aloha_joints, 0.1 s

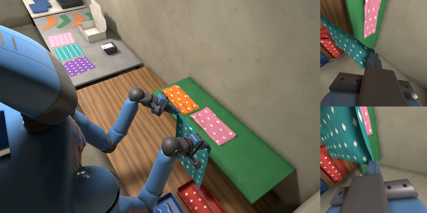R joints -19 19 135 -15 -99 -82, 574 -113 522, 83 1 -55, 55 0 83, 2. L joints -1 17 135 25 -95 93, 573 116 523, 75 -42 -51, 56 0 83, 2. Torso joints 844. Base. Camera 98 -498 1348, 37 59 -72, 86 -51 2
[-0.009, 0.301, 2.352, 0.428, -1.663, 1.619, 0.02, -0.324, 0.330, 2.360, -0.264, -1.724, -1.427, 0.02, 0.844, 0.000, 0.000, 0.000]

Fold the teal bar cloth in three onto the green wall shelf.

[-0.004, 0.300, 2.353, 0.434, -1.662, 1.619, 0.01, -0.329, 0.331, 2.358, -0.270, -1.723, -1.428, 0.00, 0.844, 0.000, -0.014, 0.000]
